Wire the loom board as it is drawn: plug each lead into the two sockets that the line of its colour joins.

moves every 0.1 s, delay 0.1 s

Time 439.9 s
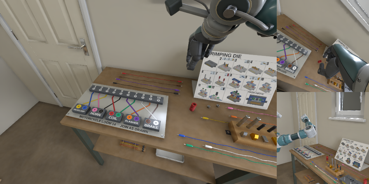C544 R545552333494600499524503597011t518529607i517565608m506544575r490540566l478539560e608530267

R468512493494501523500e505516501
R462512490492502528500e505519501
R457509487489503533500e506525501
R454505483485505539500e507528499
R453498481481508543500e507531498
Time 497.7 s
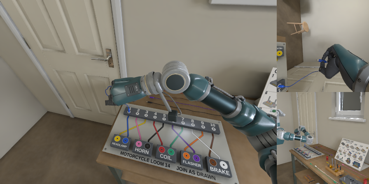C544 R484580318452572550417481447000t517535606i519554608m506545563r490543555l478542551e596576281

R503527488510483501500
R503526489510483502500
R503526489511483503500
R503526489510483504500
R503525489510483504500
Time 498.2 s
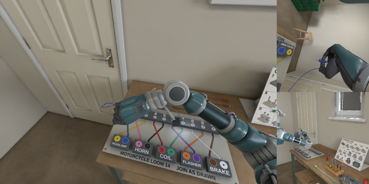C544 R486593312434560545438490422000t517535606i519554608m506545563r490543555l478542551e597589274

R502525490510483504500e498518490
R502526492510483504500e497516491
R502528493508484504500e495517492
R501533494506488504500e494518489
R500541495e496518486
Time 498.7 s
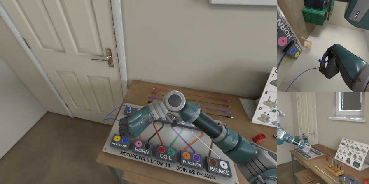C544 R487605307418548532463499407000t517535606i519554608m506545563r490543555l478542551e595599269

R499539497
R499530499
R499518500
R499511500
R499506499
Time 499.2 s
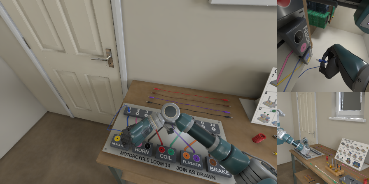C544 R487621306417546530466500406000t517535606i519554608m506545563r490543555l478542551e593606263

R499505499
R499504499
hold
hold
hold
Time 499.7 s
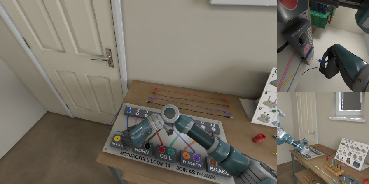C544 R487623306417547530466500406000t517535606i519554608m506545563r490543555l478542551e593607262

hold
hold
hold
R498504500497500500500
R498508501494500500500
R498511502492500499500
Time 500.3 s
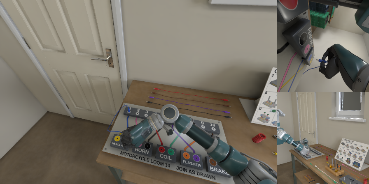C544 R487624306417547529466498406000t517535606i519554608m506545563r490543555l478542551e593607263

R498511502492500499500
R498509501493500500500
R499507500
R500506499
R499505499
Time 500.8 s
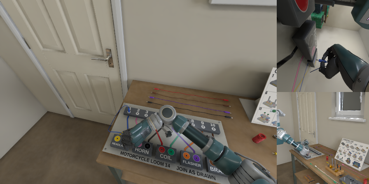C544 R487629307417550524466488407000t517535606i519554608m506545563r490543555l478542551e590609263

R499505499
R499505499
hold
Ri501493496
R499501500t501507497i502492495
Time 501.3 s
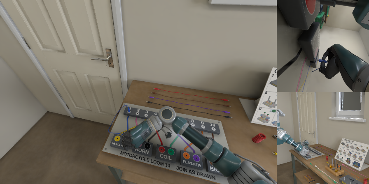C544 R487631306417550524466488407000t516535606i519554608m506545563r490543555l478542551e590610262

Rt501508496i502491494
Rt501510495i502490493
Rt501511495i501489493
Rt502515492i502486490r500500501l501500501
Rt504523485i502479483m500500501
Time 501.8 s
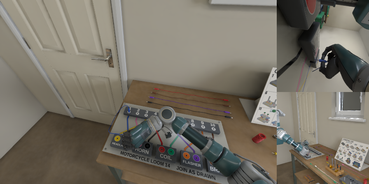C544 R487631306417550524466488407000t516535606i522554608m506545563r490543555l478542551e590610263

Rt505528479i503475477
R499501500t505524483i504477480m500501500r500500499
R499501499t504520487i504479483m500501498r500501498l500501498
R499502499t504516491i503482487
R500503499
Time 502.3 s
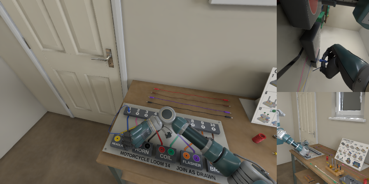C544 R487631307417550524466488407000t515536606i519555609m506546562r490543555l478542550e589610262

R499503500t505519488i504480484
R499503499t506522486i505477482m500500501r500500501l500499501
R499503499t506524484i505476479
R499503499t507526481i507474476
Rt507527479i507473474
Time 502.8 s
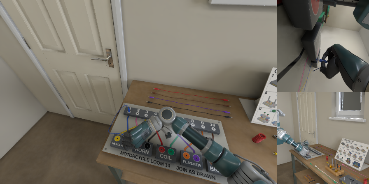C544 R487632307417550524466488407000t515536606i519555609m506546562r490544556l478542550e589611262

hold
Rt507527480
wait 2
R499502498
R499503498
R499504498e502499501
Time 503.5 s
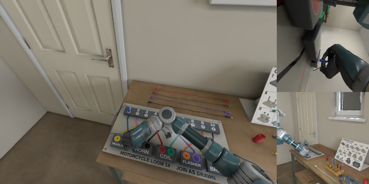C544 R487632307417550524466488407000t515537606i519555609m506546562r490544556l478542551e589611262

R500506499499500500500
R500508499498500500500
R500510499
R500509500498500500500
R500510500
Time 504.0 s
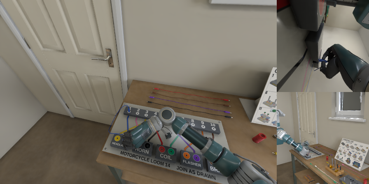C544 R487633307417550523466487407000t514537606i519555609m506546562r490544556l478542551e590610263

R500510500
R500510499t508526480i507472476
R499509498
hold
hold
R499504498501500499500
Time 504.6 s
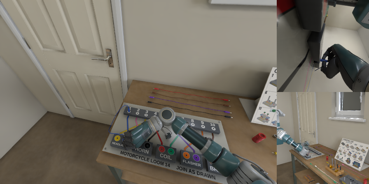C544 R487633307416550523466485407000t513538605i518556609m506546563r490544556l478542551e589611263

R498500497502500498500
R498499497
R498498498
hold
hold
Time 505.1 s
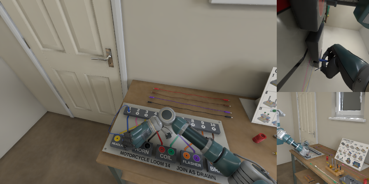C544 R487633307417551524465487407000t514538605i519556609m506546563r490544556l478542551e590610262

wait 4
Rt504515491i503484489
Rt499500500i500499500
Rt500499500i500501500
Rt500499500i500502500
Rt500499499i499503500
Rt500498499i499503500
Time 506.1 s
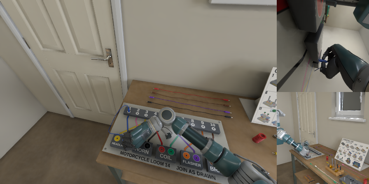C544 R487633306417551524466487407001t514536606i519557609m506546563r490544556l478542551e590610262

Rt501492500i498509499m500499504r500498504l501499503
R499500499t502490501i499508499m500499506r500499503
Rt503494501i500505499m500500506r500498506l501498506
Rt502499500i500501499m500500506l500499504
Rm500499505r500500504l500500503
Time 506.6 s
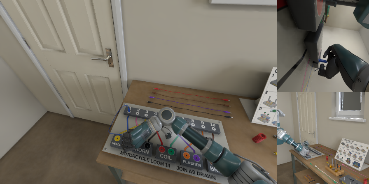C544 R487633306417551524466488407014t516526606i517566608m506545569r490541561l478540555e590610262

Rm500499504r500500502l500500502
R503497498t501501500m500499503r500500502
R511491496r500500502
R517484495500501500500r500500502l501500501
R519479497499504500500r500499501
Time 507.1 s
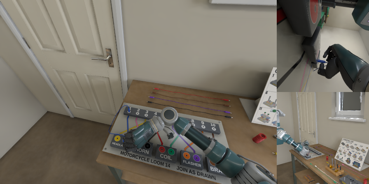C544 R490630306417551524465488407011t517528606i517566608m506543574r490541564l478540558e591609261

R517474501497508500500r500499501e520487491
R513470506495513499500l500499501
R510466509493517500500
R510465510493519500500
R512467511493519500500
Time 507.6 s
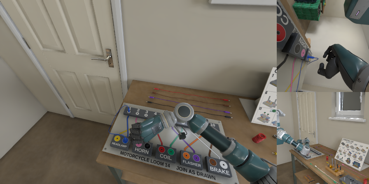C544 R498616309424554536447481417011t518529606i517566608m506543574r490540566l478539559e601604257

R514471511493519501500
R516476511493518502500e518484488
R517482510493518502500
R517487509493519501500
R517491508493519501500
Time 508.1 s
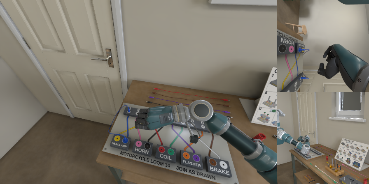C544 R507604315438559552424471442011t518529606i517566608m506543574r490540566l478539560e610596252

R519494507494519502500
R521496507494519502500
R522498508493519502500
R523499508493518502500
R523500508493518502500
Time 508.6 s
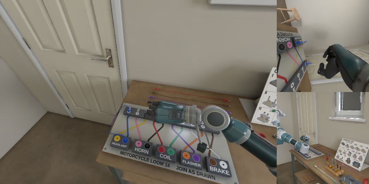C544 R519602320456565563410463475011t518529606i517566608m506543574r490540566l478539560e617589242

R524500509493519502500
R524499509493519502500
R524499509493518503500
R523500509493518503500
R524500509492518503500
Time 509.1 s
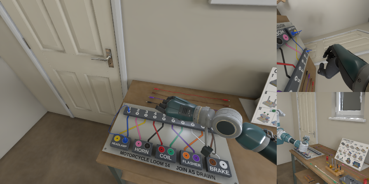C544 R533602325475571565409459510011t518529606i517566608m506543574r490540566l478539560e622582235

R524499509491518503500
R525500510491518503500
R525500510491518503500
R525500510490518503500
R525499510490517504500
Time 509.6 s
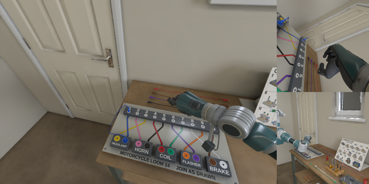C544 R547603331491580559420459544011t518529606i517566608m506543574r490540566l478539560e624580231

R524499510490517505500
R524499510490517505500
R524499510490517506500
R524499510490516506500
R524499510490516507500
